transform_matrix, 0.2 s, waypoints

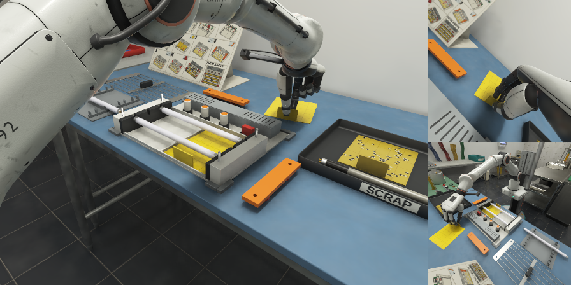R 931 106 42, 19 6 -98, 94 27 20, 6, tips 22 52 176, 33 80 178, 9 78 178, -14 57 94, -30 55 85. Base. Camera 182 -231 380, 67 55 -50, 64 -77 1
matrix: -0.273 0.943 0.192 0.931 0.962 0.268 0.056 0.106 0.001 0.200 -0.980 0.042; gripper: 0.006; thumb: 0.022 0.052 0.176; index: 0.033 0.080 0.178; middle: 0.009 0.078 0.178; ring: -0.014 0.057 0.094; little: -0.030 0.055 0.085
base: 0.000 0.000 0.000

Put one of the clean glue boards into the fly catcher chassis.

gripper: 0.000; thumb: 0.022 0.055 0.176; index: 0.033 0.075 0.178; middle: 0.009 0.073 0.178; ring: -0.014 0.058 0.093; little: -0.030 0.055 0.084
